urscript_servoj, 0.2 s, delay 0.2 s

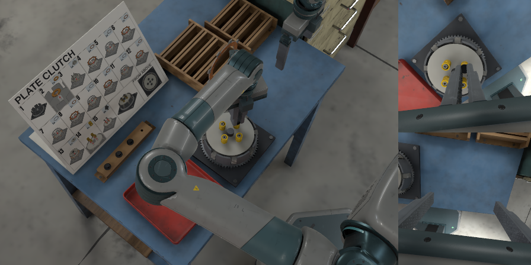R joints 116 49 -102 118 -72 89 -113, 511 -245 979, 0 0 -100, 0 -100 0, 128. L joints 99 17 -94 107 -82 86 60, 522 -5 893, 0 0 -100, -50 -87 0, 11. Torso joints 592. Camera 191 574 2140, 28 -34 -90, -77 -63 0
servoj([2.0270, 0.8552, -1.7855, 2.0613, -1.2493, 1.5522, -1.9704]) # right
rq_move(0) # right
servoj([1.7313, 0.2949, -1.6401, 1.8711, -1.4294, 1.5019, 1.0429]) # left
rq_move(234) # left
set_torso([0.592])

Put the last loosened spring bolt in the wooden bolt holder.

servoj([1.7792, 0.2925, -1.6932, 1.8721, -1.3977, 1.4485, 1.9800]) # left
rq_move(255) # left
